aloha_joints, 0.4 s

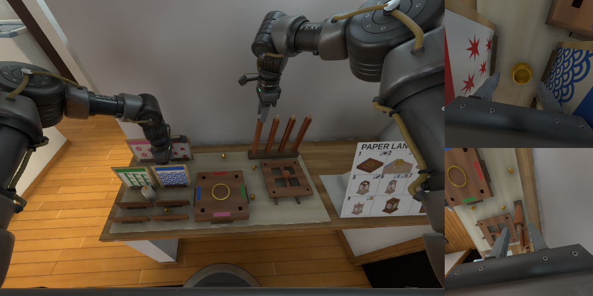R joints 114 3 -130 59 -69 39 53, 653 -158 266, 0 -1 -100, 100 5 0, 40. L joints 98 23 -126 90 -57 8 -111, 558 226 76, 0 0 -100, -100 -5 0, 77. Torso joints 698. Base. Head 0 48. Camera 129 -8 657, 67 0 -74, 0 -100 -1
[1.714, 0.404, -2.205, 1.562, -0.991, 0.139, -1.938, 0.70, 1.985, 0.050, -2.268, 1.036, -1.197, 0.682, 0.922, 0.36, 0.698, 0.000, 0.000, 0.000, 0.000, 0.836]

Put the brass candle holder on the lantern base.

[1.691, 0.400, -2.210, 1.549, -0.975, 0.122, -1.948, 0.70, 1.984, 0.051, -2.267, 1.038, -1.197, 0.681, 0.923, 0.36, 0.698, 0.000, 0.000, 0.000, 0.000, 0.836]
